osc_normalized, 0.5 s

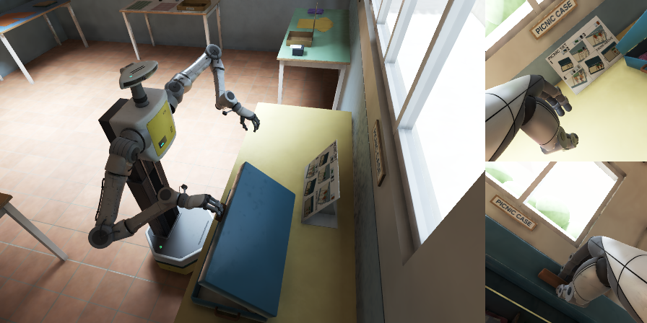R 526 -331 308, 73 1 -68, 68 0 73, 6, tips 16 38 134, 24 60 135, 7 60 136, -11 62 131. L 510 310 259, 16 -1 -99, -98 8 -16, 40, tips 14 -23 134, 25 -79 135, 6 -79 135, -12 -79 131. Base. Camera 856 -967 1326, -22 67 -71, 96 26 -5

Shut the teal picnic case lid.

[-0.334, -0.001, -0.567, 0.000, -0.313, 0.002, 1.00, 0.000, 0.000, 0.000, 0.000, 0.000, 0.000, 0.000, 0.000, 0.000, 0.000, 0.000, 0.000, -0.001, 0.003, 0.000, 0.000, 0.000, 0.000, 0.24, 0.000, 0.000, 0.000, 0.000, 0.000, 0.000, 0.000, 0.000, 0.000, 0.000, 0.000, 0.000, 0.000, 0.000, 0.000]
